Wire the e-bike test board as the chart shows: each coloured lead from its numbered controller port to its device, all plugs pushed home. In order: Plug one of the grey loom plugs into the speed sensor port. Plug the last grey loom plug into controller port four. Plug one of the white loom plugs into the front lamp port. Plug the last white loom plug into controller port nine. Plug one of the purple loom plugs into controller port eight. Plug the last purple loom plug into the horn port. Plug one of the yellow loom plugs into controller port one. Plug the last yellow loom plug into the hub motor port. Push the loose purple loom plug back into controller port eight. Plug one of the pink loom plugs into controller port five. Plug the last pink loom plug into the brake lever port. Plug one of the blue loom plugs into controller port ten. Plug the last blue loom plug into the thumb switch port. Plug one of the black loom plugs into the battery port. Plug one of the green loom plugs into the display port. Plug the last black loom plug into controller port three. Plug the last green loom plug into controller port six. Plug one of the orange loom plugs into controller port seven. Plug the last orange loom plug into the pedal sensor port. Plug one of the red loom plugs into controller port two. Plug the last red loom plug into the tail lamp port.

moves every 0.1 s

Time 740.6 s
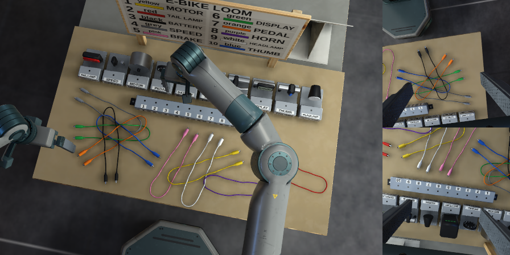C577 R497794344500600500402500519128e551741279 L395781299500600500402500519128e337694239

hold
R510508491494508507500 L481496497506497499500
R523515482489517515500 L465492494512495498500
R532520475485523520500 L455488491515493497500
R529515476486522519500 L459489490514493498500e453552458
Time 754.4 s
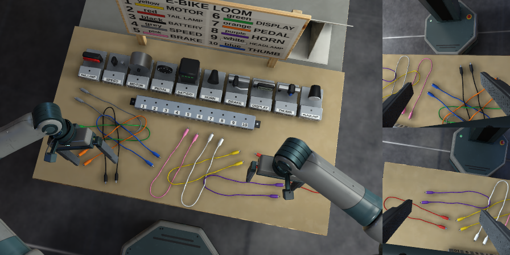C577 R560804273497598483402500519128e623733226 L422810291526592471404527500128e332760267

Re499499502 L505493507505508509500e519480521
L503493507505507509500e518480519
L502493507505507509500e517478517
L501492507505506508500e516481515
L500492506505505508500e515481513
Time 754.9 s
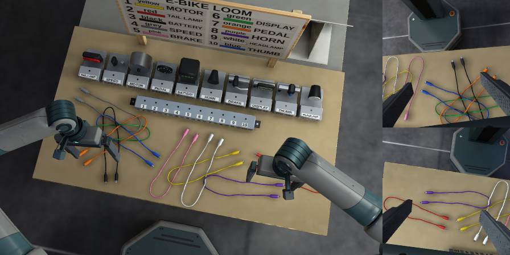C577 R560804273497598483402500519128e623733226 L423808294513596475402516510128e339752274

L500492506505505507500e515483512
L499493506505504507500e514481510
L499493505504504506500e511484508
L499493505503503506500e511485508
L499493504503502505500e510489507
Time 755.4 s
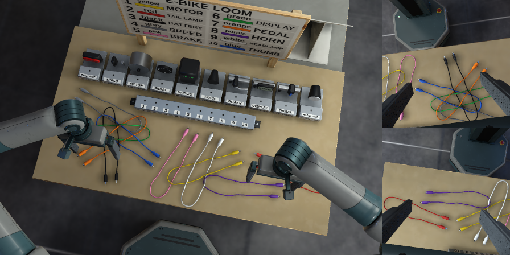C577 R560804273497598483402500519128e623733226 L423805297501598480401505517128e343745277

L499494503503502504500e510489506
L499495502502502503500e506493504
L499496501502501503500e505492503
L499497501501501502500
hold
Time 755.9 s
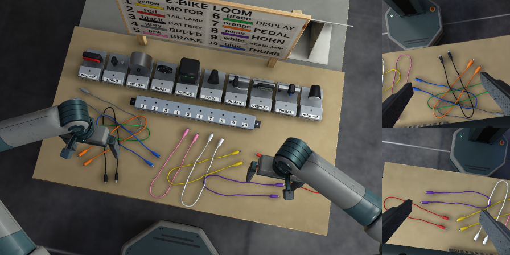C577 R560804273497598483402500519128e623733226 L423804299497598483402500518128e345741279

hold
hold
L499501501500501500460
L495509512498508501460
L491519525495516501460
L488527536492525503500
